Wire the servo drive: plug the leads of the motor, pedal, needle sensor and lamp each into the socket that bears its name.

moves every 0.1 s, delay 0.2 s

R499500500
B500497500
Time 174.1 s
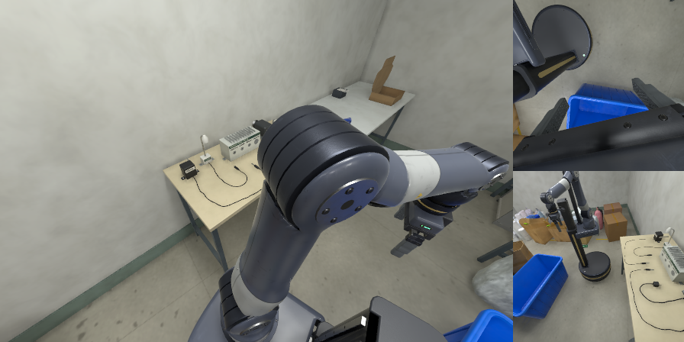C543 R589613312501600500552500585110e512531285

B500491500
B499481500
B498471500
B498463500
B498455500
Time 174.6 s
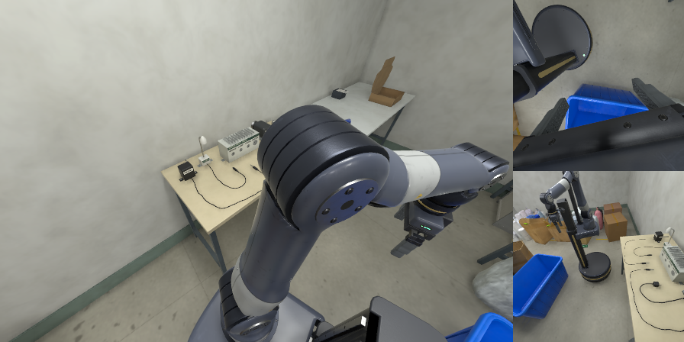C543 R589613312501600500552499585110e512531286

B497448499
B497442499
B497437500
B497434500
B496432500
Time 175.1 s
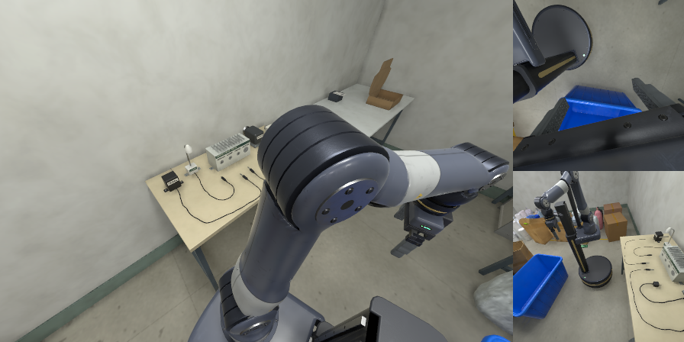C543 R589613312501600500552499585110e512531285

B496431500
B496433499
R499499500 B497434499
B497436500
B497441500
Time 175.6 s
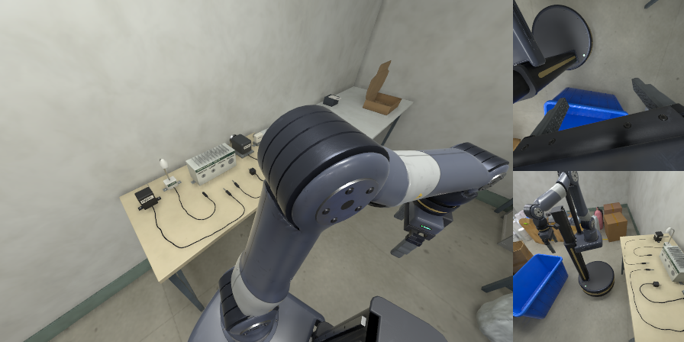C543 R589613312500600500552500585110e512531285

B497446500
B498454500
B498462500
B498471500
B499480500
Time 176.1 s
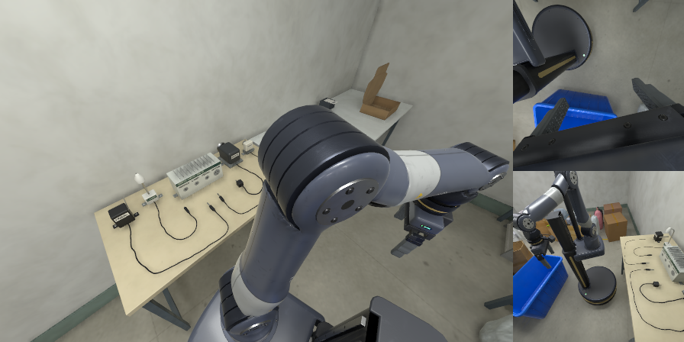C543 R589613312500600500552500585110e512531285

B500489500
hold
hold
hold
hold
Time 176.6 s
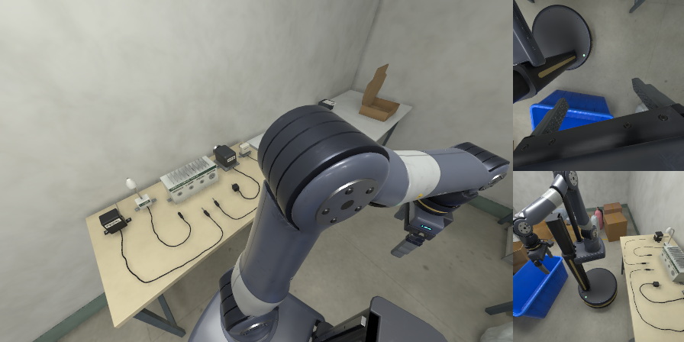C543 R589613312500600500552500585110e512531285

hold
R490504508500501500500
R480509517501502501500
R470514527501503502500
R464517533502503502493
R461519535502503502500
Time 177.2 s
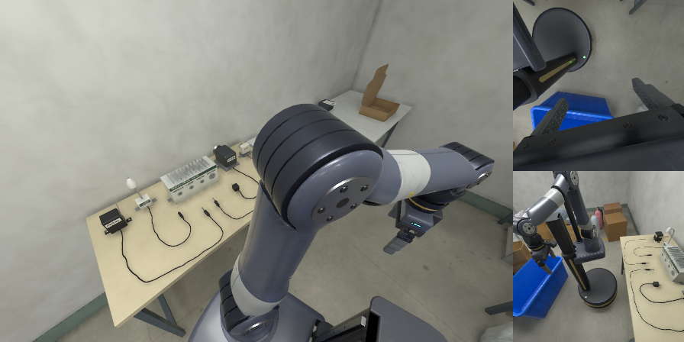C543 R584615317499600501554499584110e509531286

R461519535502504502488
R461519536502504502500
R461518535502503502494
R461518535502503502500
R461519536503504503493
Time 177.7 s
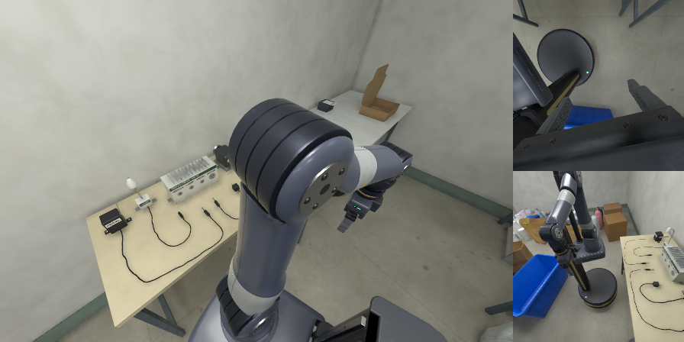C543 R561627338496600504560499580090e505530288

R461520536503504503500
R462519535502504502493
R461519536502504502500
R461519536503503502494
R461519536503503503500
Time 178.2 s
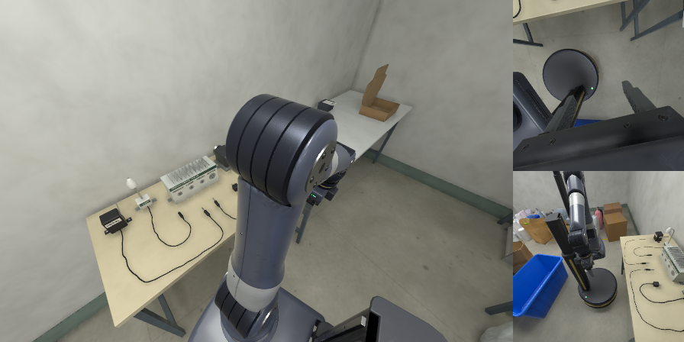C543 R542636355493599508565499576076e504531295

R461519536502504503493
R462519536502504502500
R462519536503503502494
R461519536503503503500
R462519536502504503495
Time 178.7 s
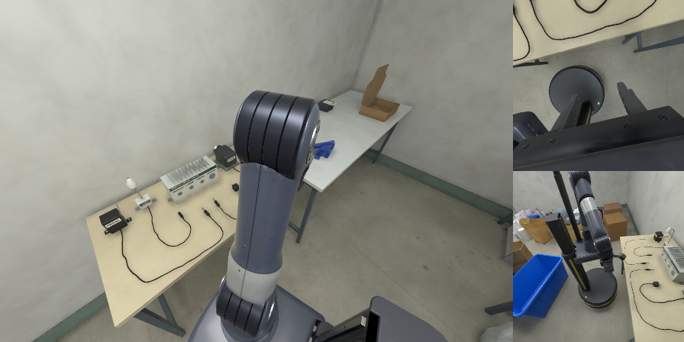C543 R521647373489599512570499571059e504535308

R462519536502504502500
R461520537503504502500
R462519536503504502500
R462519536503503503500
R462519536503503503500
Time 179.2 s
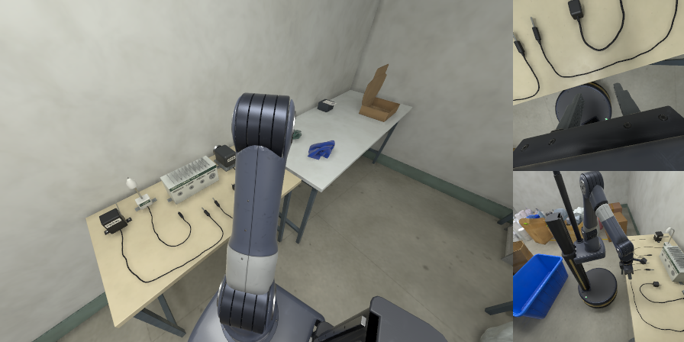C543 R499658392486598516575499566052e499542325

R463519536502503502500
R463519536
R464521535501501501500
R469525530
R477528523
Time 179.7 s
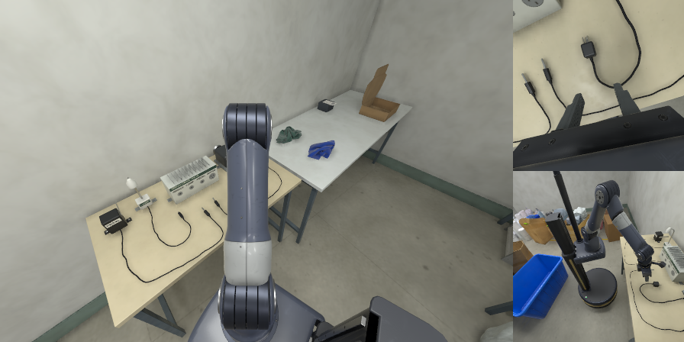C543 R478668411484597519578500563052e490554341

R486527515501500500500
R493521509
R497511504
hold
R501500499
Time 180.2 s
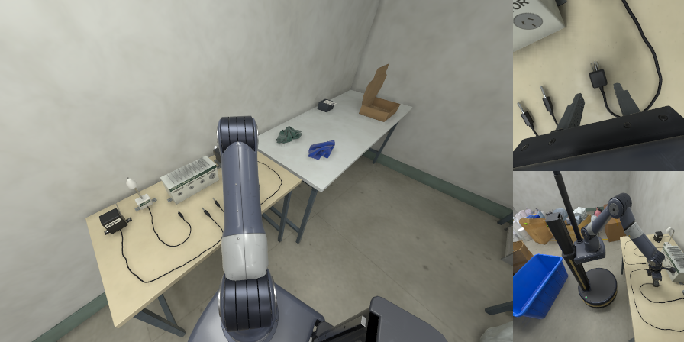C543 R469681420484597520578500562052e486564350

hold
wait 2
R500499499
R500498498
hold
hold
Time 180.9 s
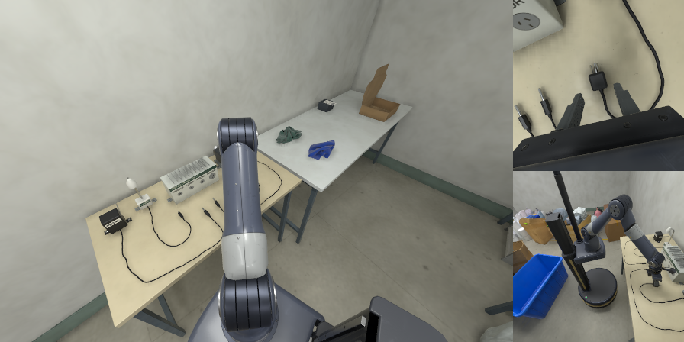C543 R469682420484597520578500562052e486564350

hold
R498508503
R496517507
R495523507
R496522505
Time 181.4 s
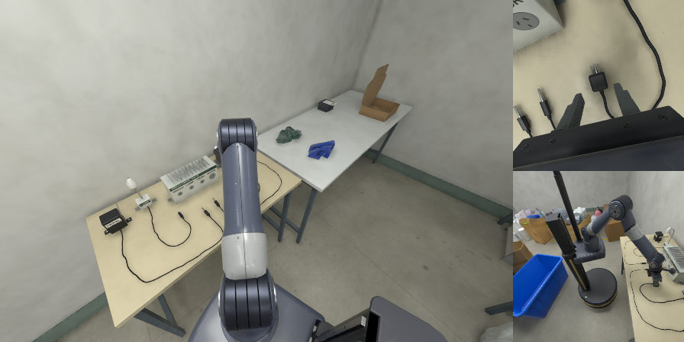C543 R468685422484597520578500562052e485567352

R497518504
R498512502
R499506501
hold
hold
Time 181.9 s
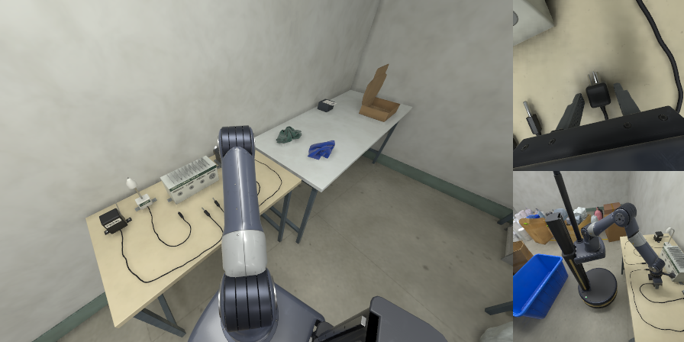C543 R467694424484597520578500562052e484574356

R501499499500500500460
R501499499500500500460
R500499499500500500460
R500499499500500500460
hold
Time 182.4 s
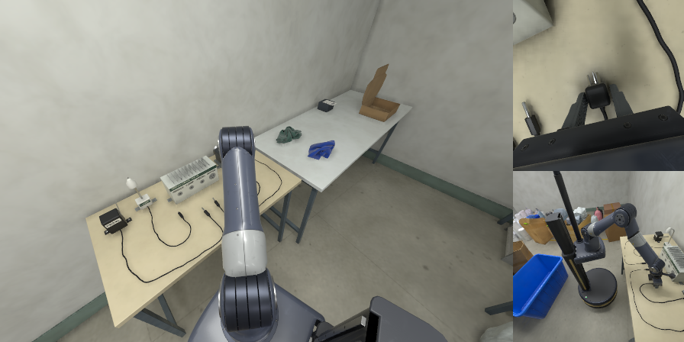C543 R467694424484597520578500562032e484574357

hold
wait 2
R498489500
R495477500
R489467499500498500500
R482464500500496500500
